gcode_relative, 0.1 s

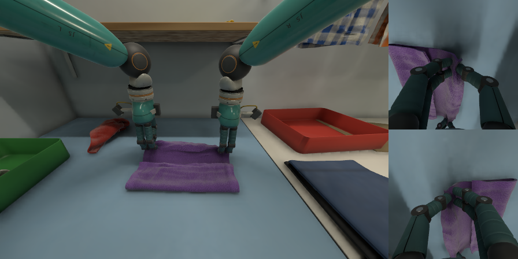R 529 -93 45, 2 0 -100, -100 4 -2, 0, tips 0 -11 147, 12 6 148, -12 7 147. L 541 135 50, 2 0 -100, 100 -1 2, 3, tips 0 13 145, 12 -9 146, -12 -6 147. Base. Head 0 29. Camera 199 0 289, 88 0 -48, 0 -100 0

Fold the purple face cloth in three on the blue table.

T1 G91 G1 X-2.5 Y0.8 Z2.8 A0.2 B-1.1 C-0.1 S0.0
T2 G91 G1 X-3.4 Y0.2 Z2.8 A0.0 B-1.2 C0.4 S0.0
